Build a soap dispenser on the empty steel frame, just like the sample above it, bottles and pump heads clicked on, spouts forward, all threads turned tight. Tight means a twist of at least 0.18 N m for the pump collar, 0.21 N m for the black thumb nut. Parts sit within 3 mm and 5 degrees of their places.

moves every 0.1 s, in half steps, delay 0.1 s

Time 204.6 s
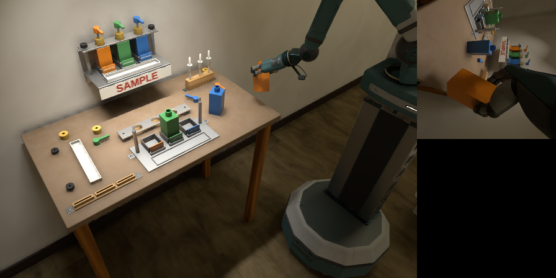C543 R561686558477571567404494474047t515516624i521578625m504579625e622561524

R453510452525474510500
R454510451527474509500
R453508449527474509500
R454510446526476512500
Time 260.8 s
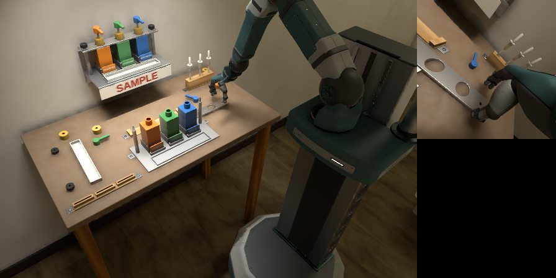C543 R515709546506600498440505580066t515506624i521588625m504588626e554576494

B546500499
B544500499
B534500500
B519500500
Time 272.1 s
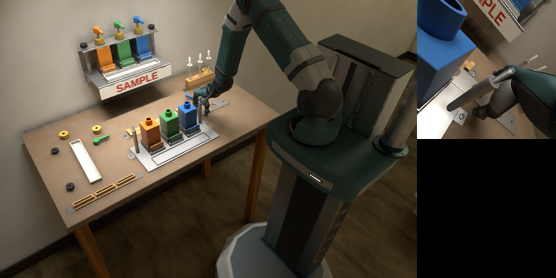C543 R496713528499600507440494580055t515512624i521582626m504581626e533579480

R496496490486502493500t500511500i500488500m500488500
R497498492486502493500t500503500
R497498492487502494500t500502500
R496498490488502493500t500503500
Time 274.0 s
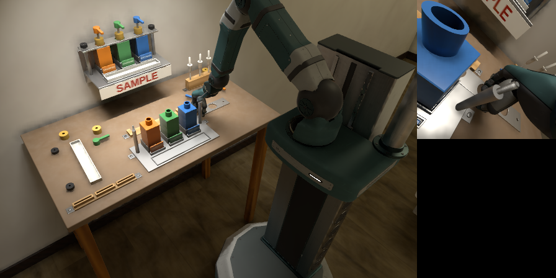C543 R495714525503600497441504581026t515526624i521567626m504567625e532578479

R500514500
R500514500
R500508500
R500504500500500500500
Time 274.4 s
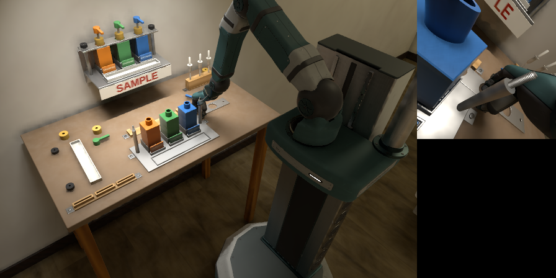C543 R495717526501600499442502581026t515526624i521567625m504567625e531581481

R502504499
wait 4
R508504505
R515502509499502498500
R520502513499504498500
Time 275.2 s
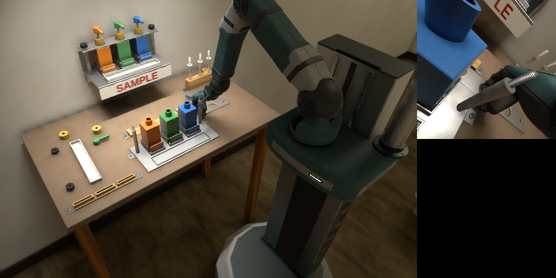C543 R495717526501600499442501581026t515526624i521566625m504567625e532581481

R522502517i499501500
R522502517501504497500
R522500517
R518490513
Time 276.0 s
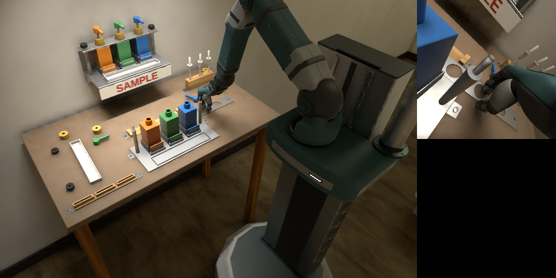C543 R500713531503600500444502583026t515526624i521568625m504567625e536578482

R488490515503496498500
R494494509502498499500
hold
hold
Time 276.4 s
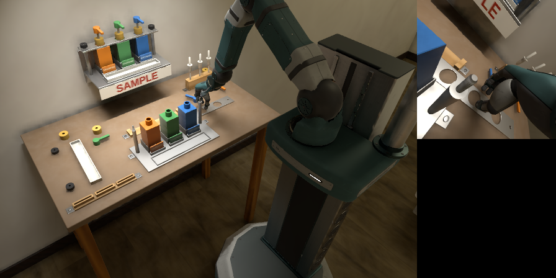C543 R498711535504600502442500581026t515526624i521567625m504567625e536578481

hold
Rt500499500i500502500m500499500
Rt500491501i499511502m500493496
Rt500478502i497523502m501481478
Rt500471500i495532499m501479462
Rt500471497i495524497m500487460
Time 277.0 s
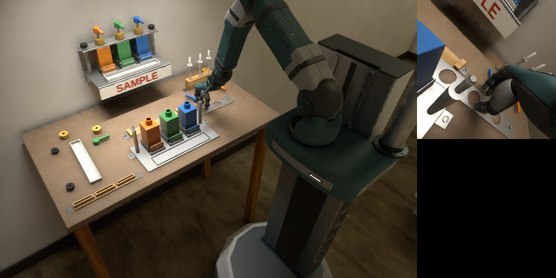C543 R498711535503600502442500581036t515517626i520579628m506558618e536578481

Rt500481497i498516496m500494475
Ri498506498m501499487
Rt500496499m501499494
hold
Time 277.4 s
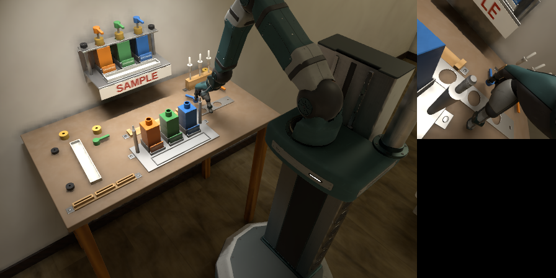C543 R498711535503600502442500581069t515489623i517602625m505543578e536578481

hold
hold
R500506500t500515501i499489501
R500510500t500516501
R500512500t500514498i500487499
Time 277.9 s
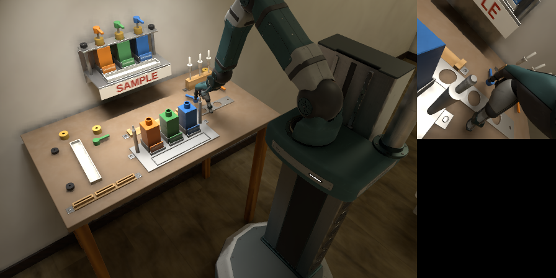C543 R498711535503600502442500581067t515491624i515602625m506543575e536578481

R500512500t500509493i500489492
R500510500i500493494
R500508500t500503495i500496494
Rt500502501i500497498m500500499
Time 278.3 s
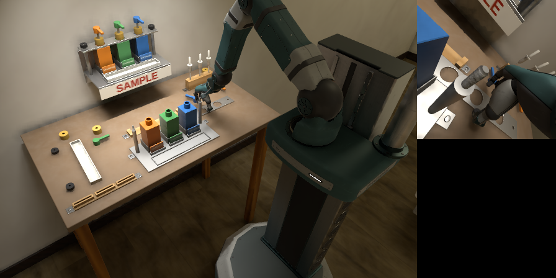C543 R498714535504600502442500581041t515508619i515585619m506543575e535580482

R500502500t502500499i500499498
Rt500500498
Rt499500497
Ri500501500
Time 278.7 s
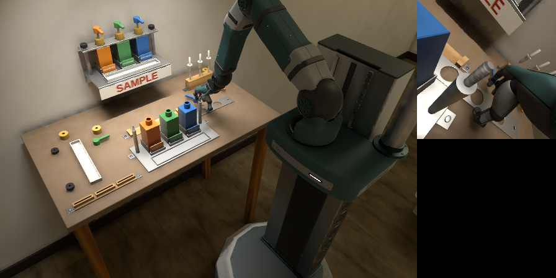C543 R498714535503600502442500581040t516509617i515584617m506543574e535581483

hold
hold
R497512495t500502500i500498500
R495524492500498500500t501506500i501494500m500500499
R497524495t500502500i500498500m500500501
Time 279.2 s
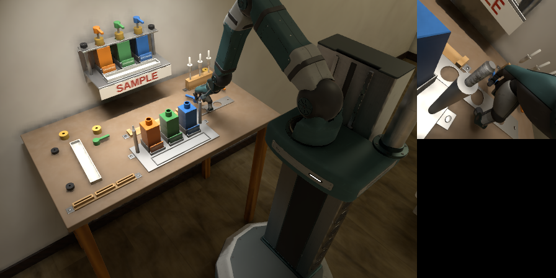C543 R498715534503600502442500581039t515509616i515584617m506543574e535581483

R499518498t500505499i500496499m500500499
R500514500t501508499i501493499m500500497
R500512500t501510498i501491498
R500510500t501507499m500500497
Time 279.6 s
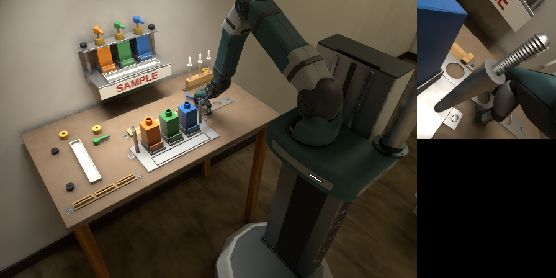C543 R497719534503600503441500581031t515515615i515579616m506543573e533585484

R500512500t500501499i500499499m500500497
Rt500499500i500501500m500500497
Ri500502500
Rt500501499i500501499
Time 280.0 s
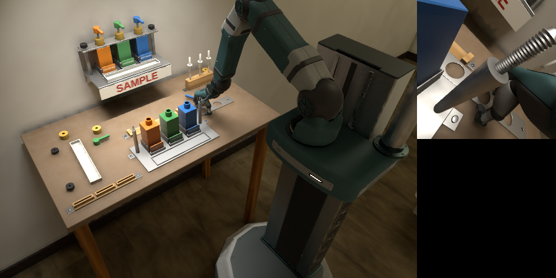C543 R497720534503600503441500581030t515515613i516577614m506543568e533585484

Rm500501499
Ri500501499m500501498
Rt500500499m500500499
Ri499502500m500500501
Rt500499500
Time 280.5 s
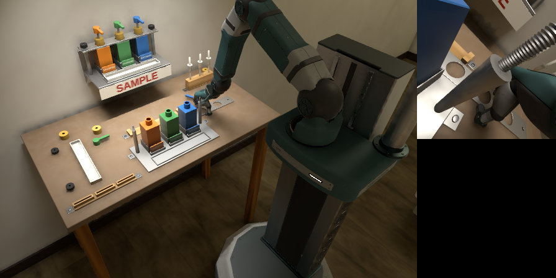C543 R497720534503600503441500581031t515515612i516578612m506544566e533586485

Ri500502500
Ri500501500m500500499
R502502499t500499502i500501502
Rt500498504i500502505
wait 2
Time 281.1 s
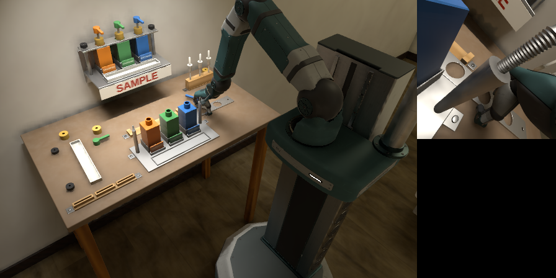C543 R497720534503600503441500581032t515514614i515578615m506544566e533585484

Rt499498502i500503502
Rt500498498i499505500m500499508
R501512497t501501498i500502500m500499507
Rt501502498i500500499m500500503
Rt500504499i500499500m500500497
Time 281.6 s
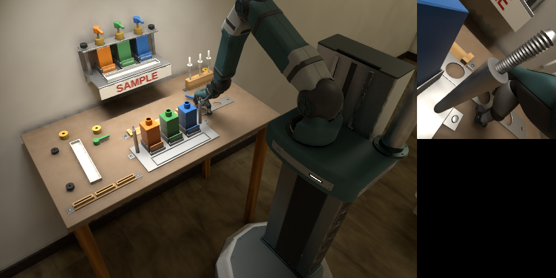C543 R497720534503600503441499581032t515513613i515579615m506543572e533585484

R502510499t500502499
Rt500502499i500499500m500500497
hold
Rt500502499m500501498
Ri500499500
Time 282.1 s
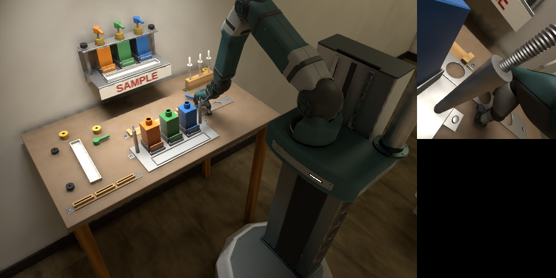C543 R497720534503600503441499581031t515515612i515578613m506544568e533586485

hold
R502504499
R502500499t501502499i501499500
R502494499
R500488500t500502499
R500486500
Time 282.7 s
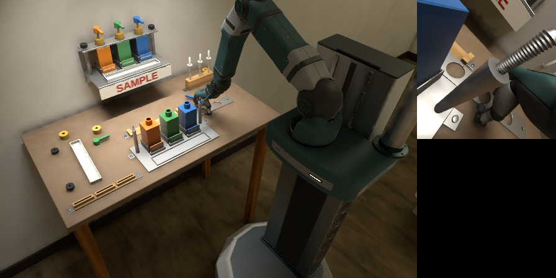C543 R497719534503600503441500581030t516517610i516578613m506544567e533585484

R500488500i500498499
R500492500t500502499m500500499
Rt501501496i500500495m500500507
R500498500i500500495
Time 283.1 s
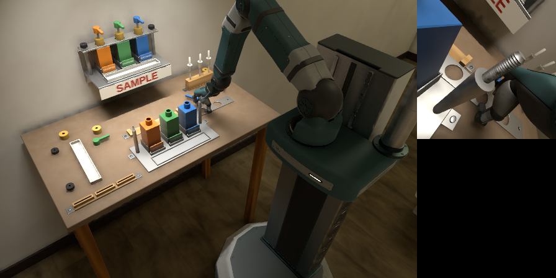C543 R497717534503600502441500581027t515518610i516576612m506544567e534583483

Rt501500498m500500506
Rt501504499i501496499
Ri501495500
Rt500504500
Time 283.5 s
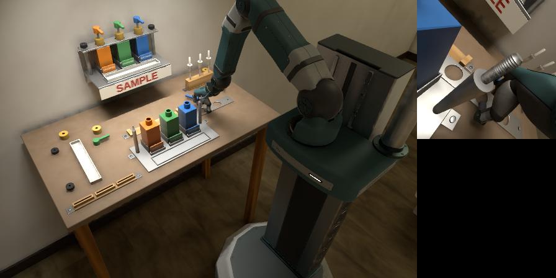C543 R497717534503600502441500581024t517520606i517574607m506544574e534583483

Rt500502500i500495500
Ri500495500
Rt500501500i500495500
Rt500496500i501495500
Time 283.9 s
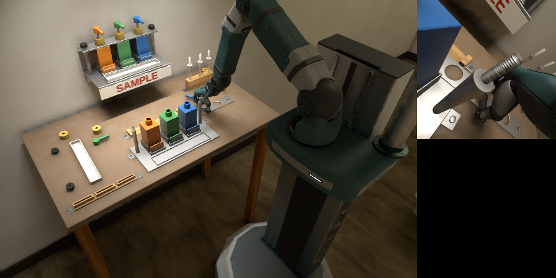C543 R497717534503600502441500581018t517523606i517568607m506544574e534583483

Ri501495500
Ri501495500
Ri500495500
Ri500495500
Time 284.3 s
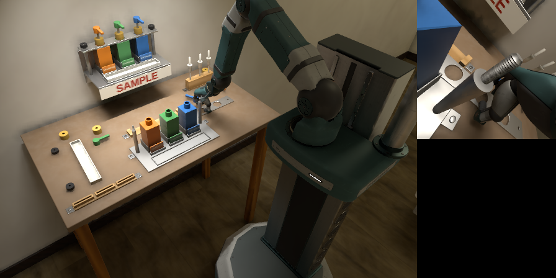C543 R497717534503600502441500581018t517519606i518562608m506544574e534583483

Ri500495500
Ri501495500
Ri501495500
Ri501495500
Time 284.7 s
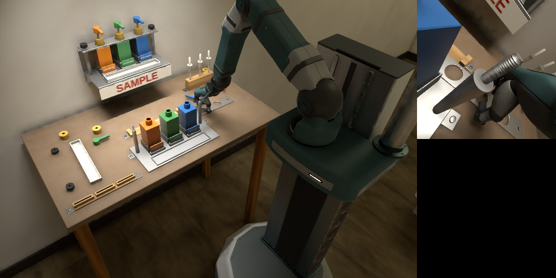C543 R497717534503600502441500581016t517519606i519556608m506544574e534583483

Ri500495500
Rt500503500i500499499
Rt500501500i500499500
Rt500505500i500499500
